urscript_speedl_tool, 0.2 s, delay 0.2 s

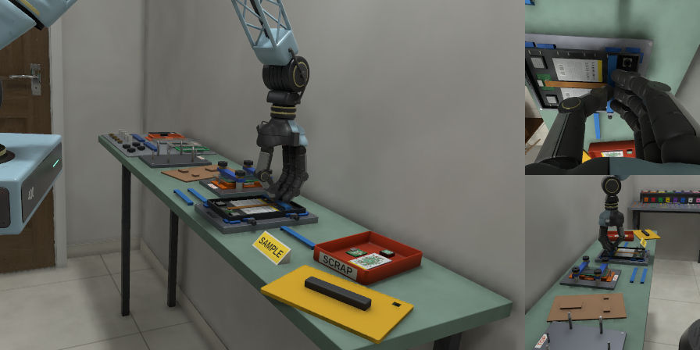R 60 302 1093, 2 100 -2, 87 0 49, 0, tips 0 -8 175, 30 7 177, 0 9 178, -30 7 178. Camera 360, 2 23 97, 100 -8 0

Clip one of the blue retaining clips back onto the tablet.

speedl(in_tool([0.001, -0.001, 0.040, 0.00, 0.00, 0.00]), a=5)
rq_move(255)
set_thumb([0.000, 0.000, 0.000])
set_index([0.000, 0.000, 0.000])
set_middle([0.000, 0.000, 0.000])
set_ring([0.000, 0.000, 0.000])
